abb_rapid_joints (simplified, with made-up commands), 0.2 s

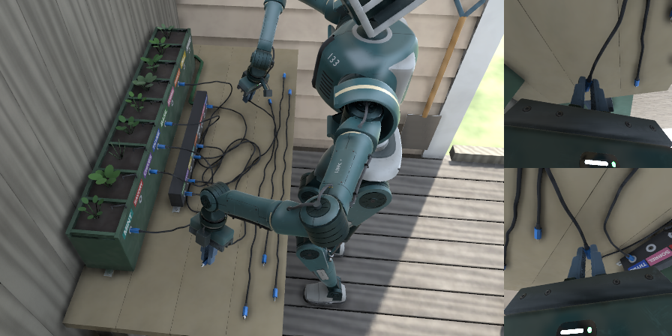R joints 93 45 -123 124 -124 72 -52, 388 -213 885, 26 -17 -95, 63 78 4, 11. L joints 93 78 -116 106 -116 71 -82, 411 468 905, 13 29 -95, -88 48 3, 12. Torso joints 448. Base. Camera 214 1028 1961, 8 -64 -76, -99 -12 -1
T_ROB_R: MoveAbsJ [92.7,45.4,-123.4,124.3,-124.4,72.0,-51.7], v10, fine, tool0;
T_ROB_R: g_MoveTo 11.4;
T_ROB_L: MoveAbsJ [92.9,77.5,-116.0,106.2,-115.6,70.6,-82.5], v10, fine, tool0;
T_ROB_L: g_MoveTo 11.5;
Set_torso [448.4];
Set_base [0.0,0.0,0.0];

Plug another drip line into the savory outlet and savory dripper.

T_ROB_R: MoveAbsJ [92.8,41.8,-122.4,121.7,-124.2,68.2,-59.8], v200, fine, tool0;
T_ROB_R: g_MoveTo 0.5;
T_ROB_L: MoveAbsJ [94.1,74.1,-114.6,105.9,-114.4,71.2,-90.3], v200, fine, tool0;
T_ROB_L: g_MoveTo 0.0;
